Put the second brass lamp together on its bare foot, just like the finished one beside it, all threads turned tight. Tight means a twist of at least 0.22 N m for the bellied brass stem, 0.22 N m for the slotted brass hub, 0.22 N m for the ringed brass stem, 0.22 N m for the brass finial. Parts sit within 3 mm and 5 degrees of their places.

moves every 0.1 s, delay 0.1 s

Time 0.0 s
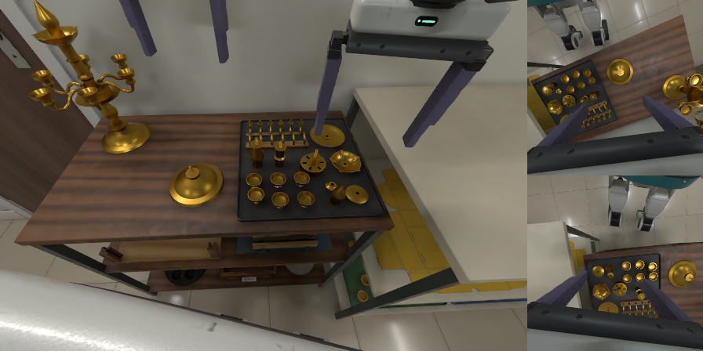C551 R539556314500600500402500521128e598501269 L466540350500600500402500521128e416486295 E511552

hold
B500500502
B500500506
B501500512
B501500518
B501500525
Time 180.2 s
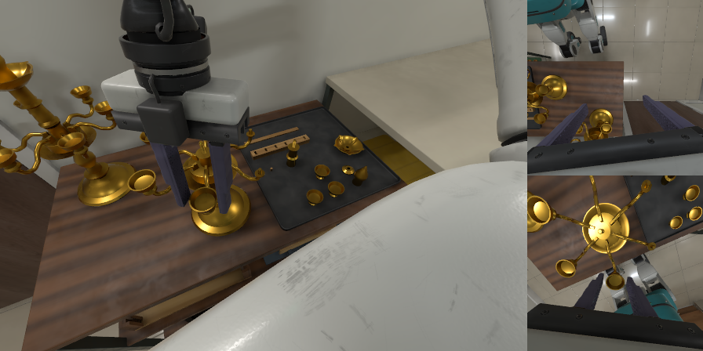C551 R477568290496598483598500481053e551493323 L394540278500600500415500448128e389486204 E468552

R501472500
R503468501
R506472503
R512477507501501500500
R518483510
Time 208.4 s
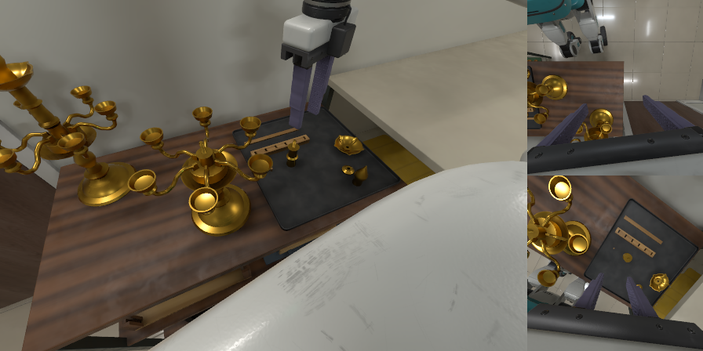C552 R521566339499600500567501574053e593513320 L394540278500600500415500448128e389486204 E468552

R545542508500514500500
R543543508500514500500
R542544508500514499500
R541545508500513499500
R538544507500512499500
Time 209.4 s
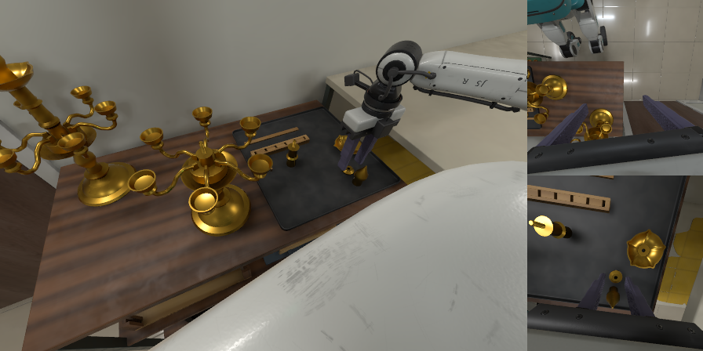C551 R560610346500600500592501539046e618536298 L394540278500600500415500448128e389486204 E468552

hold
hold
hold
hold
R499508499
R499515499
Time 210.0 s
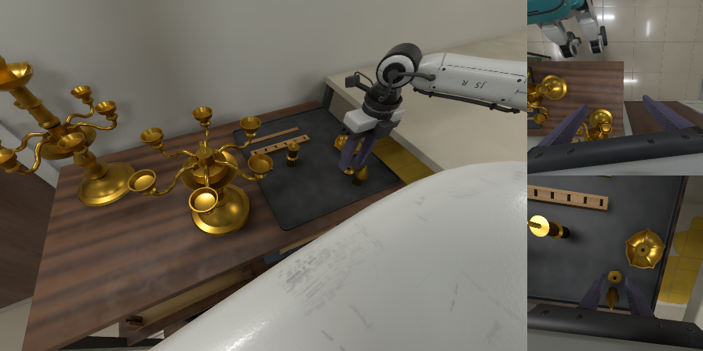C551 R561611346499600500592501538046e619536298 L394540278500600500415500448128e389486204 E468552

R500515499
R500510500
R500505500
R500502500
hold
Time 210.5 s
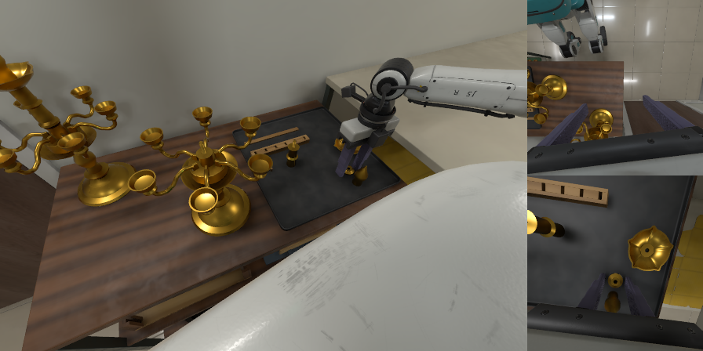C551 R560617345500600500592500538046e618536299 L394540278500600500415500448128e389486204 E468552

hold
R500500500500499500460
R500500500500499500460
R500500500500500500460
hold
hold
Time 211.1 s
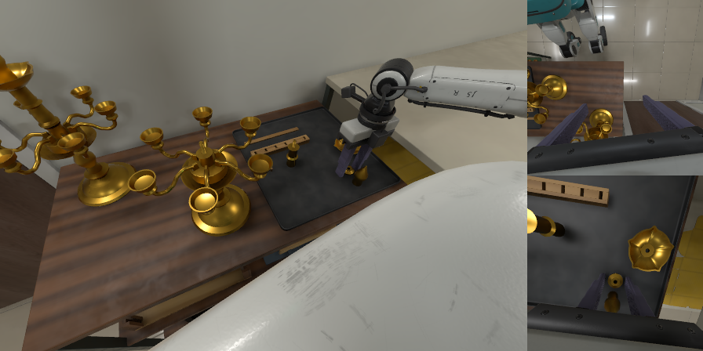C551 R560617345500600500592500539036e618536299 L394540278500600500415500448128e389486204 E468552

R500500500500500500490
R500497500500500500490
R500483500500500500490
R500467500
R499458500
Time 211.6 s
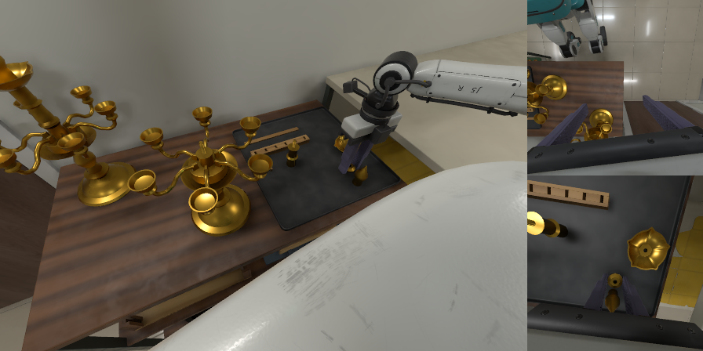C552 R560612345499600500592501539033e618536298 L394540278500600500415500448128e389486204 E468552

R497457499
R488462496500498500500
R475469492500496500500
R459480486499493499500
R447487482499491499500
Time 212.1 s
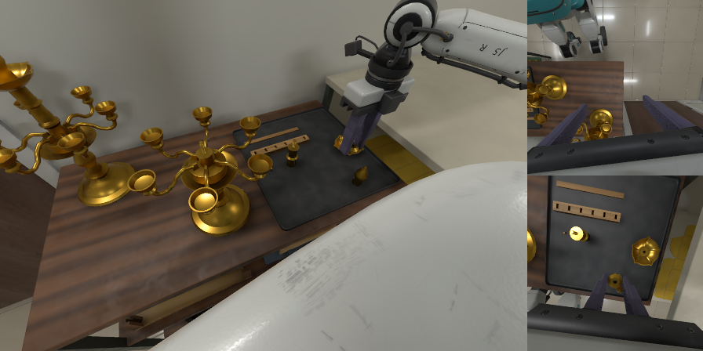C551 R552592343499600500591500542033e617534301 L394540278500600500415500448128e389486204 E468552

R444481481500490500500e467477533
R446470481500490501500e464473530
R449461483500491501500e463471526
R452458484499492501500e460470522
R453456484499492501500
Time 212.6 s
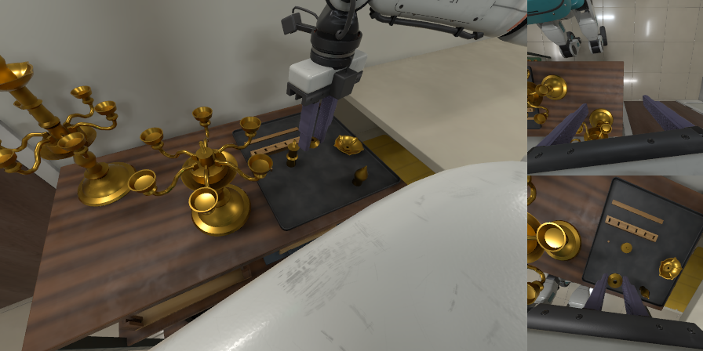C551 R523577333500600500581500558033e598521319 L394540278500600500415500448128e389486204 E468552

R453455484500492501500
R453455484500492501500
R453455484500492500500
R453456484500492500500e450469500
R454457484500492501500e452470494
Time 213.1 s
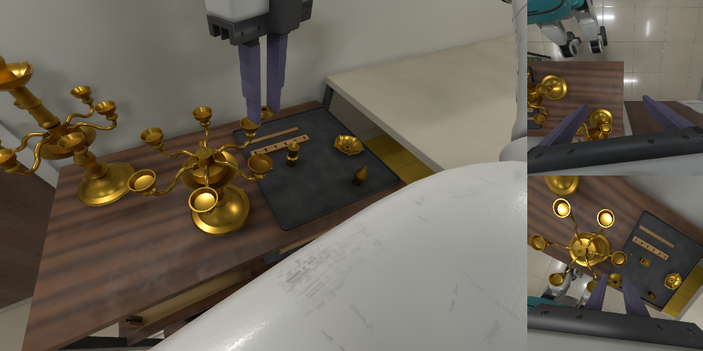C552 R497552325501600500571500570033e573504326 L394540278500600500415500448128e389486204 E468552

R456458485500493501500e454473490
R458463486500493501500e457471484
R465481488500494501500e468479486
R475500491501496501500
R486515496500497501500
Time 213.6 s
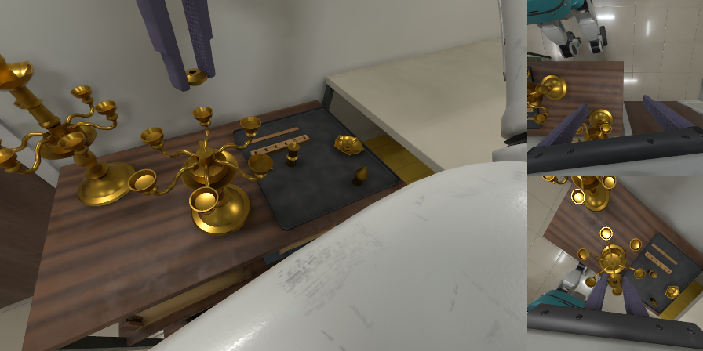C551 R475535317500600500562500578033e549489320 L394540278500600500415500448128e389486204 E468552

R494522499
R498526500
R500527500
R500527500
R500526500
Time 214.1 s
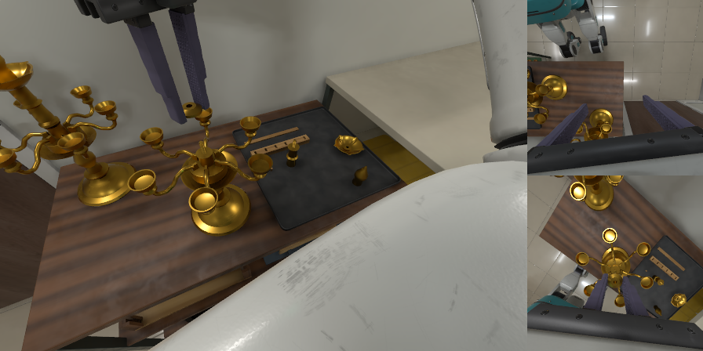C551 R473548317500600499561501580033e547493323 L394540278500600500415500448128e389486204 E468552

R501525500
R501523500
R500515500
hold
hold
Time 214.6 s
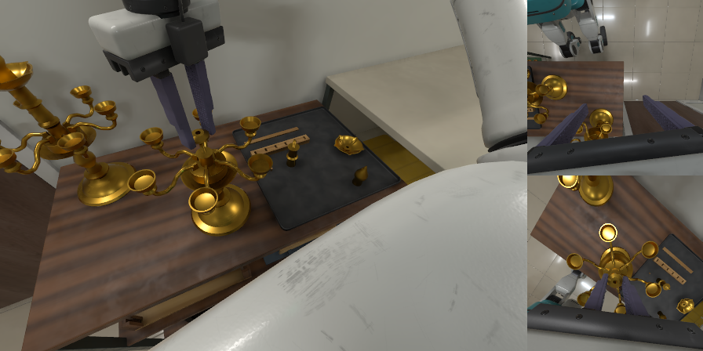C552 R473559317500600499561501580033e547498326 L394540278500600500415500448128e389486204 E468552

hold
R500501500
R500504500
R500506500
R500506500
hold
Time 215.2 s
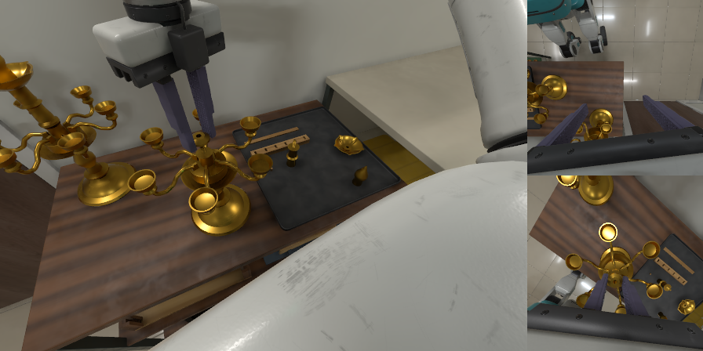C551 R473561317499600499560501580033e547499326 L394540278500600500415500448128e389486204 E468552

hold
hold
R500505500
R500511500e500500500
R500513500e500501501
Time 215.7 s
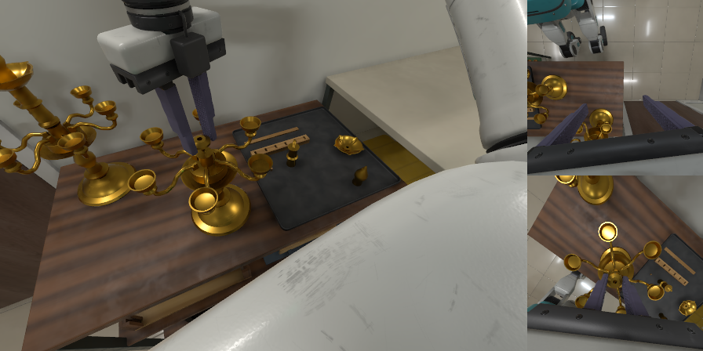C551 R473563317500600499561501580033e547499327 L394540278500600500415500448128e389486204 E468552

R500512500500500500513
hold
R500502500
hold
hold
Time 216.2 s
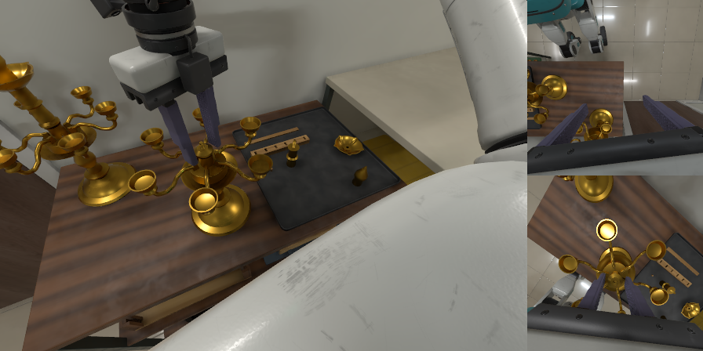C551 R473567317500600499561501580046e547500327 L394541278500600500415500448128e389486204 E468552

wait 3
R501488501500499500500
R502477502500498500500
R505475504500495500500
R509479507500491500500
R512483510500486500500
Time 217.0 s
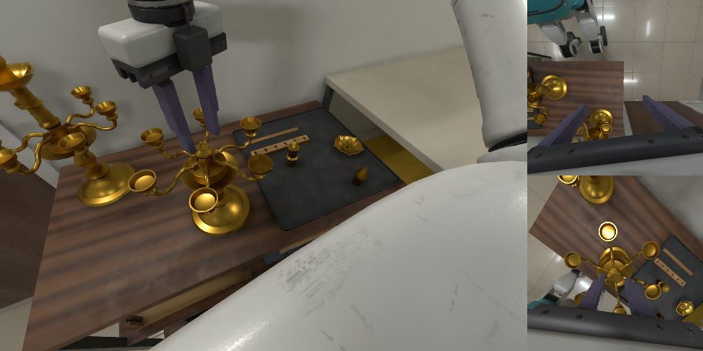C551 R473561317499600499559501581046e549498326 L394541278500600500415500448128e389486204 E468552

R515486512500483500500
R519490515500480499500
R521494517500476499500
R523498519500474500500
R526500520500472500500
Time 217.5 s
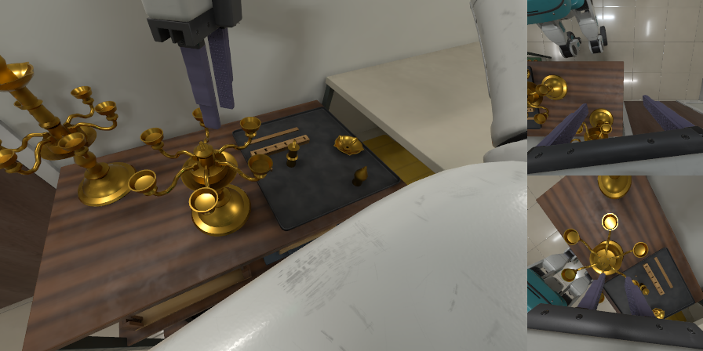C551 R483553325500600499526501597046e557500327 L394541278500600500415500448128e389486204 E468552

R527504521500470500500
R527507522501469500500e524512501
R528511522501469499500e524512500
R528513522500469499500e523515500
R527516522500470500500e522518500
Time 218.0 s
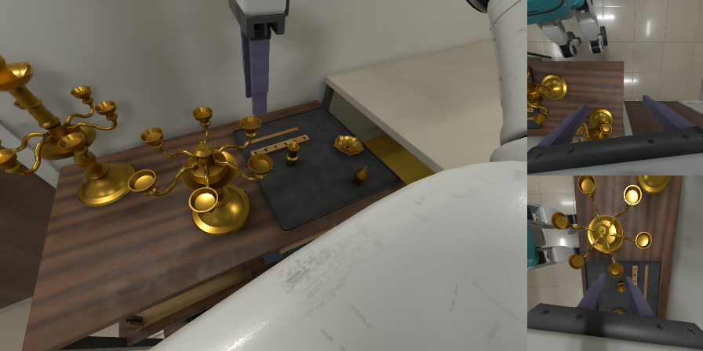C551 R498556336500600500470500595046e570507328 L394541278500600500415500448128e389486204 E468552

R525519521500472500500e522516498
R523521518500474500500
R522522517500475500500
R520523516501478499500
R517525514501481499500
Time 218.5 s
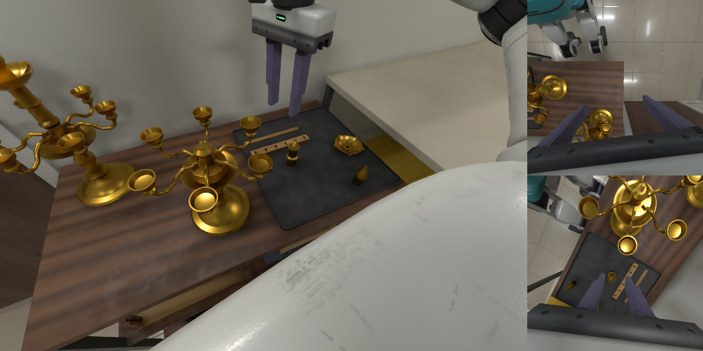C551 R510565346500600499429500571046e582516327 L394540278500600500415500448128e389486204 E468552

R514526511500484500500
R512527509500486500500
R510529508500489500500
R507530506500492500500
R504529503501496500500
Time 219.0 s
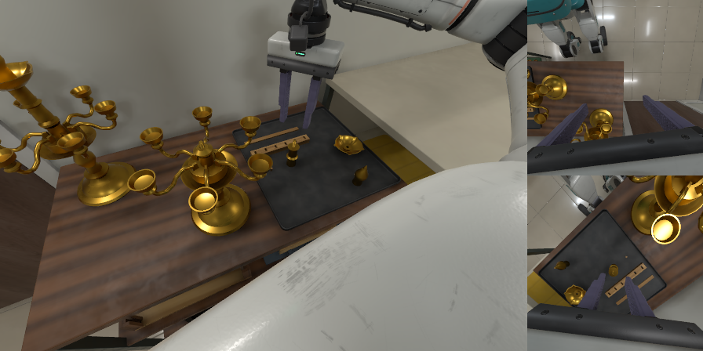C551 R519579352500600500410500544046e588524325 L394540278500600500415500448128e389486204 E468552

R502525501501498500500
R501515500
hold
hold
hold
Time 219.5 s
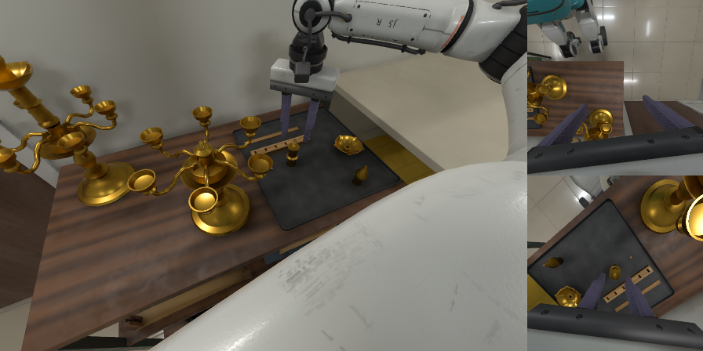C551 R521591354500600500408500539046e590527325 L394540278500600500415500448128e389486204 E468552

R500516500
R500533500e499506501
R501540500
R500536499
R500527499
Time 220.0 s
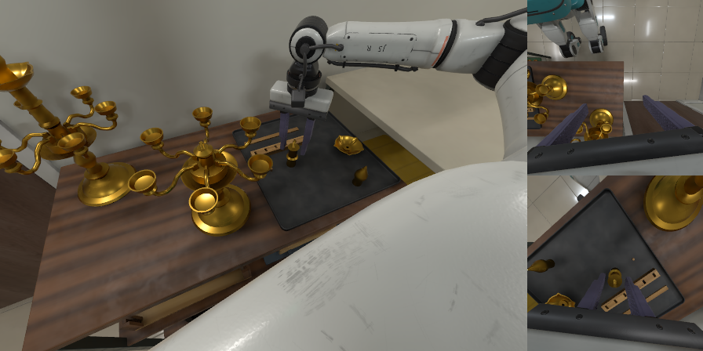C551 R521605354501600500408501539046e590530325 L394540278500600500415500448128e389486204 E468552

R500517500
R500508500
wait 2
R500499500500500500460
R500500500500500500460
R500500500500500500460
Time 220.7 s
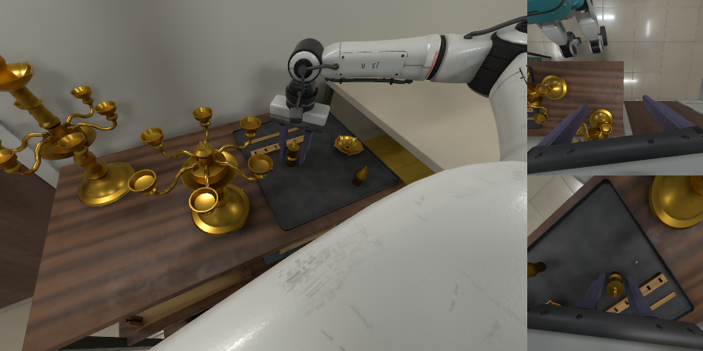C551 R521611353500600500408500539046e589533326 L394540278500600500415500448128e389486204 E468552

hold
R500500500500500500460
R500500500500500500490
R500497500500500500490
R500485500500500500490
R499471501
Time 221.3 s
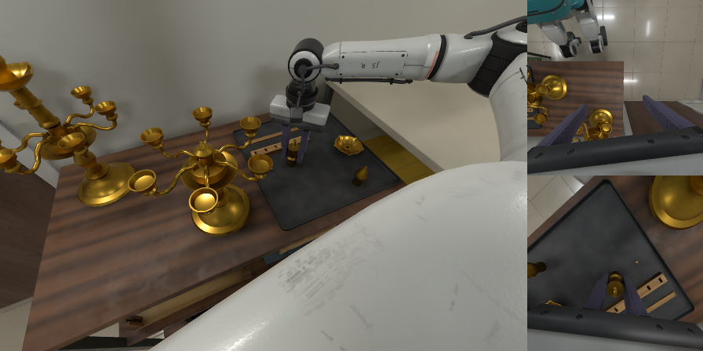C552 R521610353500600500408500539033e589533326 L394540278500600500415500448128e389486204 E468552

R498461499500499500500
R498457498500498500500
R497457497500496500500
R495458496499495500500e495484501
R494460496499493500500
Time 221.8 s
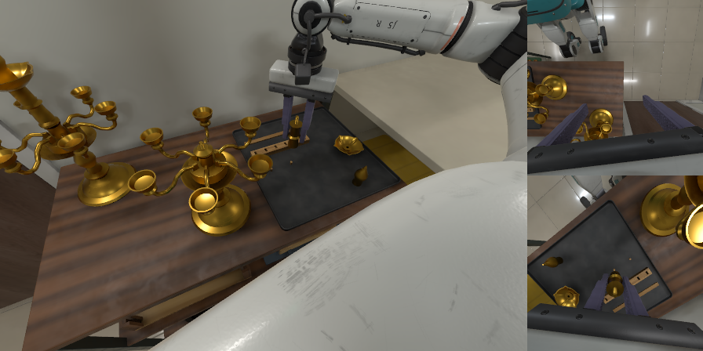C552 R520589352500600500406500535033e590528325 L394540278500600500415500448128e389486204 E468552

R492462495500491500500
R491464493500490500500
R489465492500489499500
R488467490500487500500
R486469489500484500500
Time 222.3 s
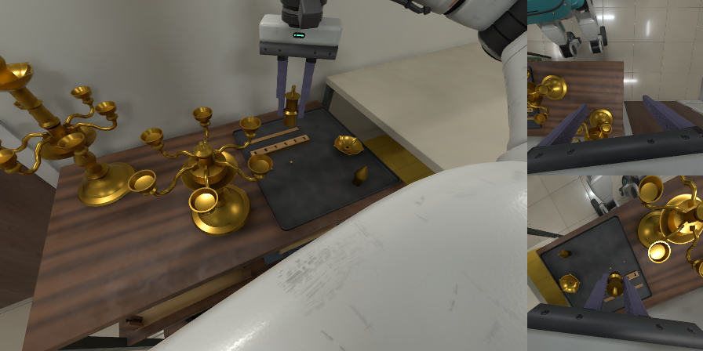C552 R515569349500600500401500516033e585520327 L394541278500600500415500448128e389486204 E468552

R485470488500483500500
R483472487500482500500e484483501
R481475486500479500500e484478499
R480477484500478500500e484475497
R479479483500477500500e483476496
